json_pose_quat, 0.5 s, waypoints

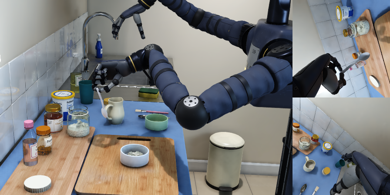R 572 -272 347, 0 0 -100, 100 0 0, 96, tips 15 -12 123, 21 106 124, 4 106 125, -13 107 122, -28 104 102. L 646 151 234, 52 71 -48, -78 62 7, 0, tips 18 -35 107, 19 -55 108, 7 -44 64, -10 -43 58, -22 -41 52. Camera 465 1386 631, 1 -95 -32, -100 -3 4
{"right": {"position": [0.572, -0.272, 0.347], "rotation": [0.000, -0.707, -0.707, 0.000], "gripper": 0.096, "thumb": [0.015, -0.012, 0.123], "index": [0.021, 0.106, 0.124], "middle": [0.004, 0.106, 0.125], "ring": [-0.013, 0.107, 0.122], "little": [-0.028, 0.104, 0.102]}, "left": {"position": [0.646, 0.151, 0.234], "rotation": [0.444, -0.361, 0.782, 0.247], "gripper": 0.000, "thumb": [0.018, -0.035, 0.107], "index": [0.019, -0.055, 0.108], "middle": [0.007, -0.044, 0.064], "ring": [-0.010, -0.043, 0.058], "little": [-0.022, -0.041, 0.052]}}

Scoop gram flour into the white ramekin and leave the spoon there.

{"right": {"rotation": [0.001, -0.707, -0.707, 0.000]}, "left": {"position": [0.736, 0.072, 0.234], "rotation": [0.441, -0.350, 0.793, 0.231], "thumb": [0.018, -0.039, 0.104], "index": [0.019, -0.051, 0.106], "middle": [0.007, -0.044, 0.065], "little": [-0.022, -0.041, 0.053]}}
